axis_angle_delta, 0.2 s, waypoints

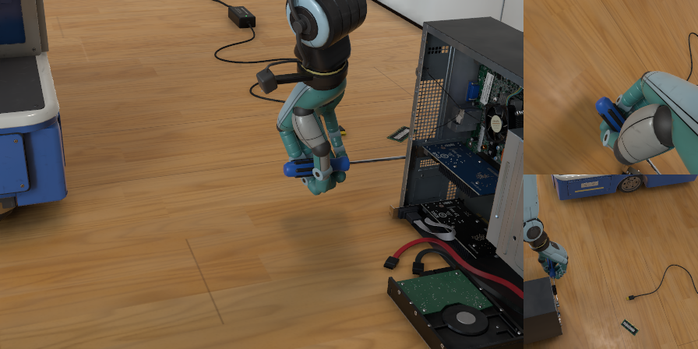R 454 618 75, 34 26 -90, -92 -13 -38, 0, tips 19 55 144, 24 65 148, 5 60 147, -16 64 146, -33 71 131. Camera 1283 236 573, -83 29 -47, 32 95 3

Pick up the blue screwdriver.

position: -0.2 0.1 -0.1; rotation: -0.06 1.00 0.00 5.6; thumb: 0.4 2.1 -1.0; index: -0.1 -1.8 -0.8; middle: 0.0 -0.1 -0.1; ring: 0.0 -0.1 -0.1; little: 0.1 -0.2 0.0
